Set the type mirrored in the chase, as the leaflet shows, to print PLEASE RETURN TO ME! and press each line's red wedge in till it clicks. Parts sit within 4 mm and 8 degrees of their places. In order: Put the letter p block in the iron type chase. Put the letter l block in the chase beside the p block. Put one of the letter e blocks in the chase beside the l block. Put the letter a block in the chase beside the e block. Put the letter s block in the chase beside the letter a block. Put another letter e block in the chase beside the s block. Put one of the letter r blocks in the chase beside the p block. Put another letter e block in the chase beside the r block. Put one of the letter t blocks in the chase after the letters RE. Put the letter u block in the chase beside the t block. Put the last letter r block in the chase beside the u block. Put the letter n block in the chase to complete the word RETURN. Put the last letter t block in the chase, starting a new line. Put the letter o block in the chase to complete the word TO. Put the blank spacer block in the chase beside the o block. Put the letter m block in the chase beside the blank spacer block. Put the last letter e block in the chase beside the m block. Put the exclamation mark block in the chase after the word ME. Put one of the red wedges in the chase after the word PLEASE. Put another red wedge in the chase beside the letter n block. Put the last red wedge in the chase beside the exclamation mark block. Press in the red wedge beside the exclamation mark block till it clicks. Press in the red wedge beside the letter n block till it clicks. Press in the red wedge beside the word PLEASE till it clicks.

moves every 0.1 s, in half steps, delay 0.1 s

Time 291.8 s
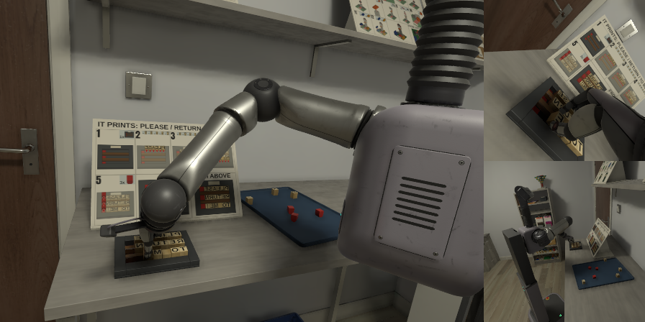C514 R459586390495599514464485592008t513524604i513552605m505538553r492537547e512505409

R500512509478500490500
R501510507483500493500
R501506503490500497500
hold
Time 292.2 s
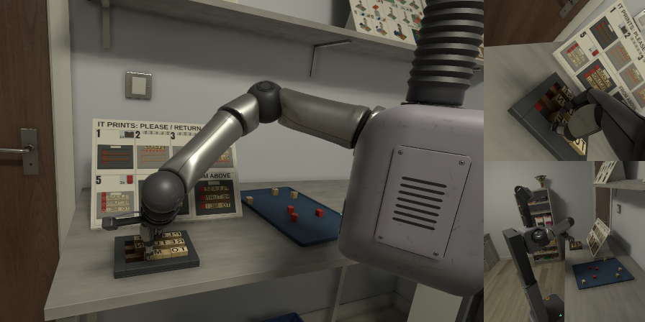C514 R459588391500600502463498593008t513524604i513552605m505538553r492537547e514506413

hold
hold
Rt501506499i501495499
Rt500499500i500499500
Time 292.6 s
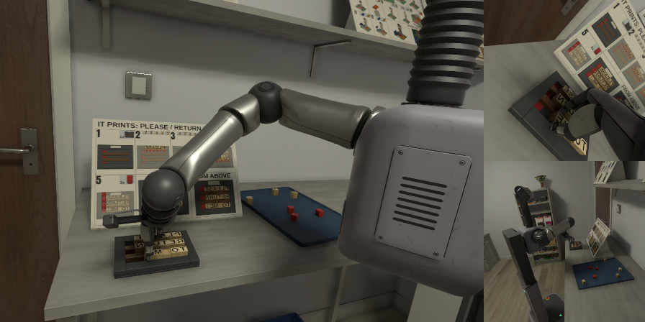C514 R459588391500600501463499593008t513524604i513552605m505538553r492537547e515506413

Rt500498500i500501500
Rt500497500i500503500
Rt500496500i500504500
Rt500496500i500504500
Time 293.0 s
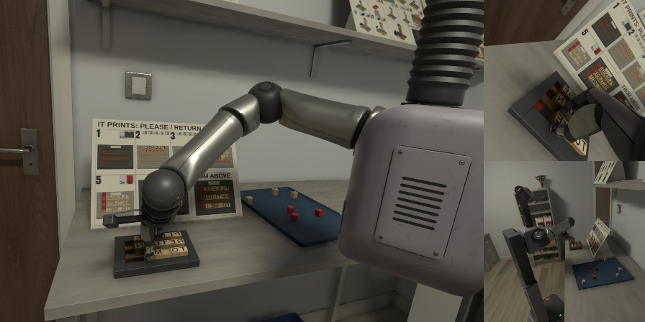C514 R459588391500600501463499593011t513522604i513554605m505538553r492537547e515506414

Rt500495500
Ri499504500
Rt500496500i499504500
Ri499505500
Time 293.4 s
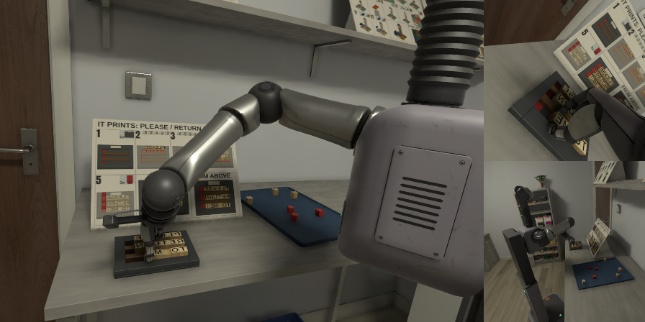C514 R459589391500600501463499593016t513518604i513555605m505538553r492537547e514506413

R501500498
R502500496
R502498496t501499500i500505500
R503494499t501500500
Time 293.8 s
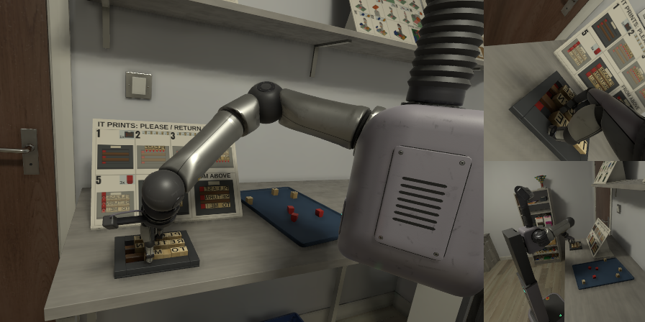C514 R460588390500600502463499593018t513517604i513558605m505538553r492537547e514506413

R502484501i500504501e506498510
R500474500t500502500e507490508
R518464517498512499500t500503500i500501501e516480520
R550456545494532499500m500500501r500500501e538470548
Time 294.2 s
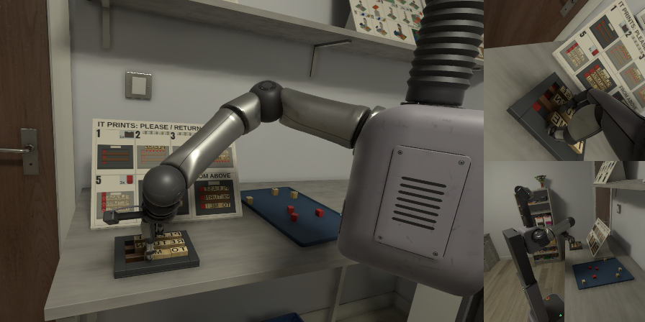C514 R461584392500600501467499594018t514518604i513561606m505538553r492537547e516504415

R587454579489554499500t499502500i500498500m500499504r500499504
R613456602488572498500m500498506r500497505
R629460611487586500500m500499506r500498506
R632462610487592500500m500500505r500499505
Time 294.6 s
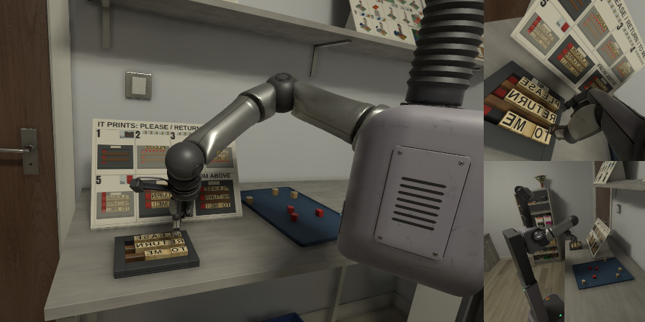C514 R478577407499600494503506600015t513520604i513560606m505536558r492534552e529498429

R628466603487594500500m500500504
R621470595488596501500m500500502r500500502
R613472586490596501500m500500502
R605474579492596502500
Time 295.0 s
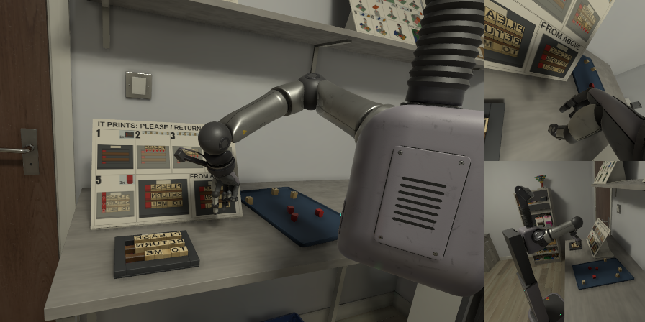C514 R501571427491599488563515577016t513520604i513560606m505536562r492534555e550497442

R597474573494596503500e612518538
R588476568495598502500
R579478561495598502500
R570480556496596500500
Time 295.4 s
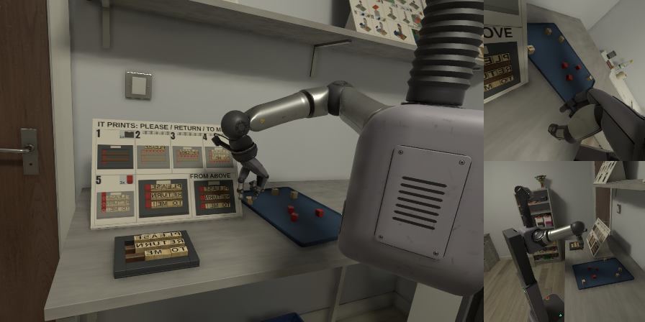C514 R515567438484598491592518534016t513520604i513560606m505536562r492534555e569500448

R561480551497594501500
R554482547497594501500
R544482544497594501500
R536484542497596501500
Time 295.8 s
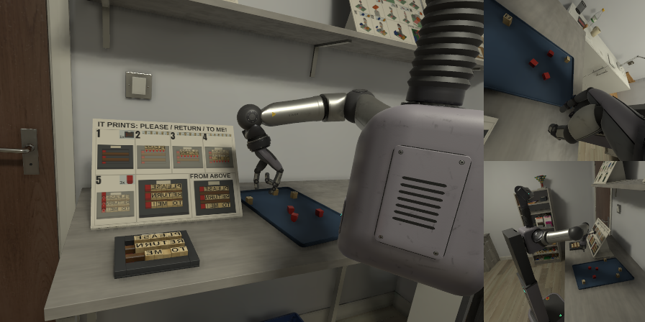C514 R525564447480598500595520477016t513520604i513560606m505536562r492534555e582503449

R528486540496596498500
R520488538496596500500
R514488537496594500500
R508490536494594499500
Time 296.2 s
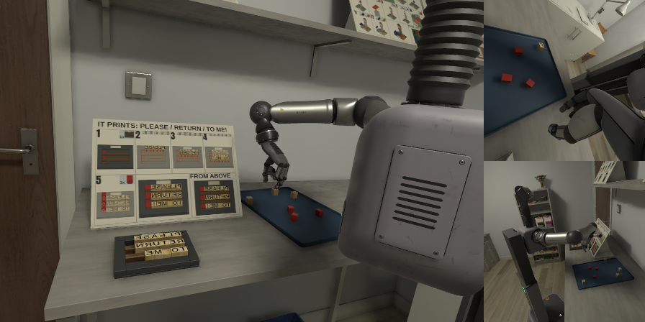C514 R529562455482598509566518427016t513520604i513560606m505536562r492534555e590507448

R499492536493594501500
R492494536492594502500
R485496540494594503500
R482498542494594503500
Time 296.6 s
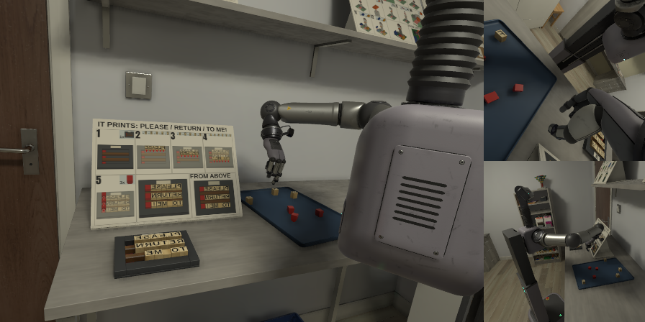C514 R529561462488598513515515402016t513520604i513560606m505536562r492534555e593509448

R475502546493594505500
R472506548492594507500
R470512552493594510500
R468516555494594511500
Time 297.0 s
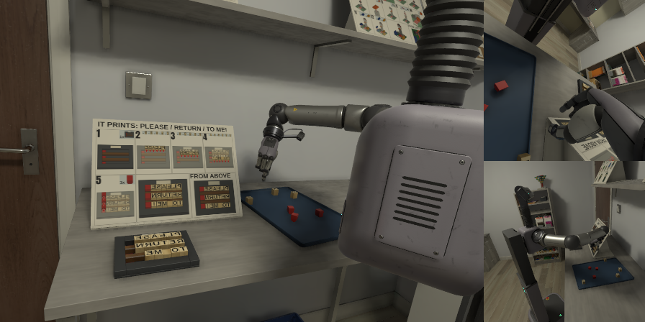C514 R524562471492599513458509410016t513520604i513560606m505536562r492534555e596511447

R469524558496592512500
R470534559498588512500
R474546552498576512500
R480560541499558511500
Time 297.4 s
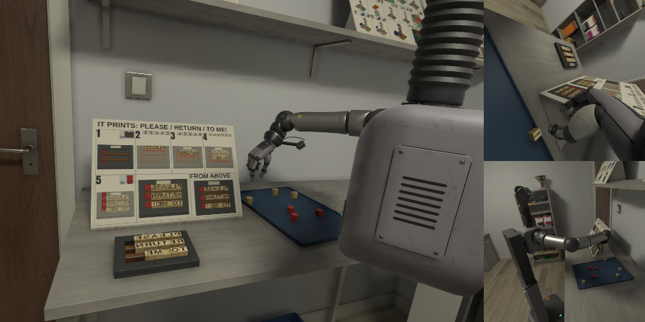C514 R519568481493599514417503445016t513520604i513560606m505536562r492534555e598514447

R487558527501538507500
R493540512503520504500
hold
R499504497
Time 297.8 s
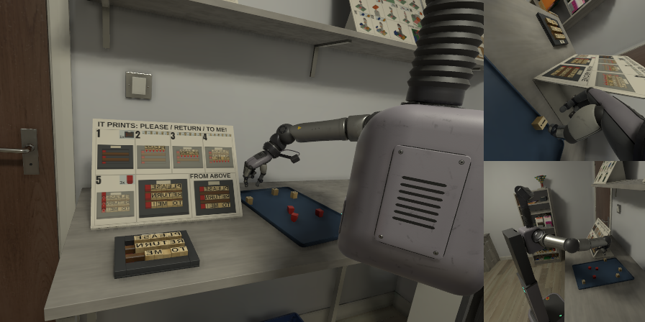C514 R517576485493598516408500460016t513520604i513560606m505536562r492534555e598515447

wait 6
R499498497
hold
hold
R497520501t500499500i500501499
R498540504
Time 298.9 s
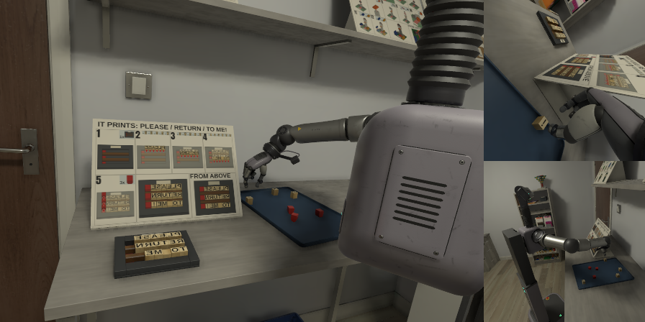C514 R517577485493598516408500460016t513519604i513560606m505536562r492534555e598515447

R497554505i500501500
R496552507
R497540505
R498528504i500499500
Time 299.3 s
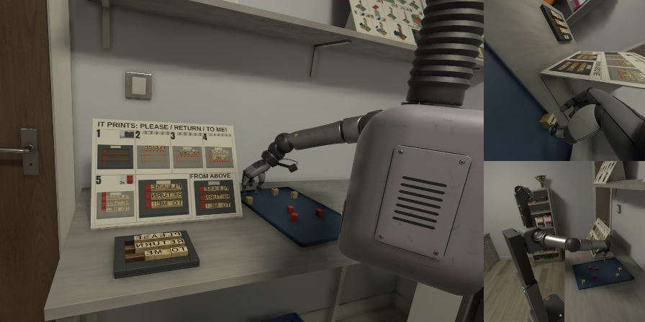C514 R517585487493598516408500460017t513519604i513561605m505536562r492534555e593515448

R498514499
R498508499
hold
hold
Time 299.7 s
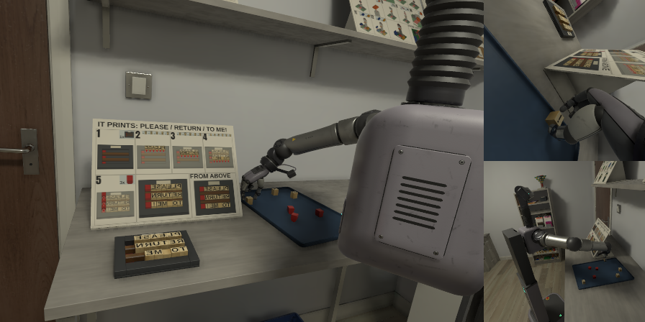C514 R517588487493598516408500460017t513519604i513560605m505536562r492534555e592515449

hold
Rt500503500i500496500
Rt500504500i500495500
Rt500504500i500495500
Rt500504500i500495500
